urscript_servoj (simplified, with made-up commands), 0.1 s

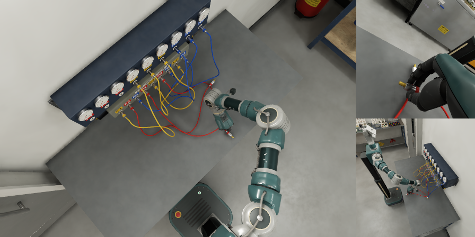R joints 72 62 -117 72 -74 86 16, 349 -446 47, -5 -3 -100, -99 16 4, 10, tips 16 32 124, 24 57 125, 7 58 124, -10 40 60, -21 39 54. Torso joints 866. Base. Camera 326 -86 1322, 16 -15 -97, -69 -72 0
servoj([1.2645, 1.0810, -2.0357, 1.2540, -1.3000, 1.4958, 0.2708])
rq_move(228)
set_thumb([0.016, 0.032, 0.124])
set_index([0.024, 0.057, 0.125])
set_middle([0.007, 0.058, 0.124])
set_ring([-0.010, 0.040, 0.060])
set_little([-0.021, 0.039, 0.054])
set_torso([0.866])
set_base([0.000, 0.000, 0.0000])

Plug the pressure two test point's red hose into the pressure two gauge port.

servoj([1.3726, 1.0963, -2.0330, 1.4011, -1.3339, 1.5485, 0.3666])
rq_move(255)
set_thumb([0.018, 0.058, 0.114])
set_index([0.021, 0.043, 0.120])
set_middle([0.006, 0.047, 0.119])
set_ring([-0.010, 0.041, 0.057])
set_little([-0.021, 0.040, 0.052])
set_torso([0.867])
set_base([0.000, 0.000, 0.0006])
